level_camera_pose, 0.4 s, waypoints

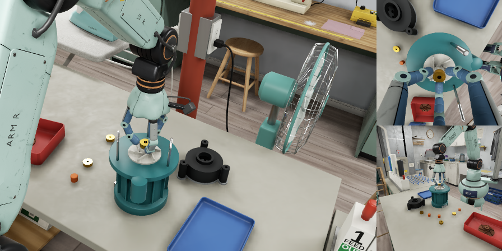R -27 553 696, 0 100 1, -64 1 -77, 30, tips 0 -23 146, 20 12 147, -19 11 147. Base. Camera 733, 8 58 81, 99 -13 0
R493638424500600501436501423030t500500500i500500500m500500500 B500500500

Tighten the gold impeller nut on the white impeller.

R493638424500600501436501423022t500505500i495497500m505498500 B499500500
